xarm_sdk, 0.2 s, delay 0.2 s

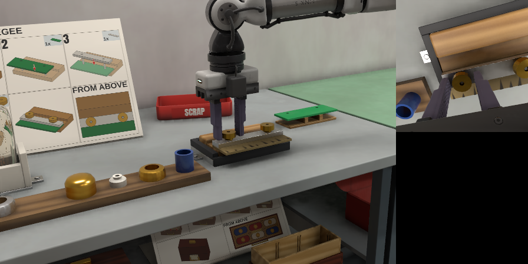R 673 267 859, 1 0 -100, 21 -98 0, 37. Base. Camera -120 494 1128, 93 -20 -31, -22 -97 -5
arm.set_servo_cartesian([673.4, 266.6, 859.1, 179.9, -0.4, 12.1])
arm.set_gripper_position(284)
base.move(0.0, 0.0, 0.0)

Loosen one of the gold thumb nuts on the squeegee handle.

arm.set_servo_cartesian([673.7, 266.5, 858.9, 180.3, -0.1, -42.6])
